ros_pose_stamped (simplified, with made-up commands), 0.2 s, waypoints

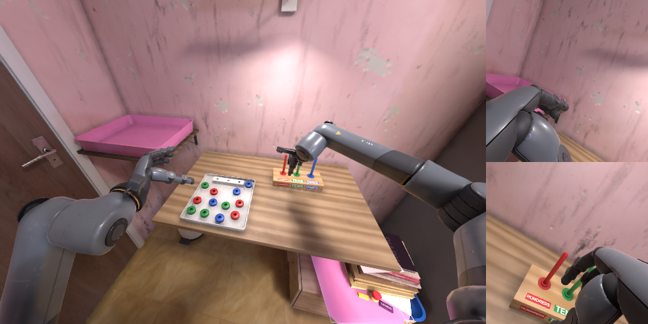R 678 -300 166, 14 6 -99, 90 -43 11, 33, tips 17 13 124, 27 82 125, 6 44 75, -13 40 67. L 520 116 333, 61 -68 -42, -80 -52 -30, 96, tips 17 13 122, 29 -106 124, 6 -107 125, -18 -107 121. Camera 137 -12 602, 81 -11 -58, -13 -99 0
right_pose: {position: {x: 0.6777, y: -0.3000, z: 0.1662}, orientation: {x: 0.843, y: 0.533, z: 0.076, w: 0.014}}
right_gripper: {position: 0.0332}
right_thumb: {thumb_x: 0.0168, thumb_y: 0.0133, thumb_z: 0.1237}
right_index: {index_x: 0.0267, index_y: 0.0819, index_z: 0.1254}
right_middle: {middle_x: 0.0056, middle_y: 0.0442, middle_z: 0.0747}
right_ring: {ring_x: -0.0131, ring_y: 0.0399, ring_z: 0.0670}
left_pose: {position: {x: 0.5198, y: 0.1159, z: 0.3327}, orientation: {x: 0.700, y: -0.469, z: 0.522, w: 0.133}}
left_gripper: {position: 0.0960}
left_thumb: {thumb_x: 0.0168, thumb_y: 0.0126, thumb_z: 0.1220}
left_index: {index_x: 0.0291, index_y: -0.1059, index_z: 0.1235}
left_middle: {middle_x: 0.0056, middle_y: -0.1069, middle_z: 0.1246}
left_ring: {ring_x: -0.0180, ring_y: -0.1070, ring_z: 0.1210}

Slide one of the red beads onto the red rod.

right_pose: {position: {x: 0.6580, y: -0.2571, z: 0.1491}, orientation: {x: 0.824, y: 0.560, z: 0.087, w: -0.014}}
right_gripper: {position: 0.0180}
right_thumb: {thumb_x: 0.0178, thumb_y: 0.0263, thumb_z: 0.1217}
right_index: {index_x: 0.0257, index_y: 0.0668, index_z: 0.1234}
right_middle: {middle_x: 0.0056, middle_y: 0.0432, middle_z: 0.0727}
right_ring: {ring_x: -0.0131, ring_y: 0.0399, ring_z: 0.0650}
left_pose: {position: {x: 0.5198, y: 0.1157, z: 0.3327}, orientation: {x: 0.700, y: -0.469, z: 0.522, w: 0.133}}
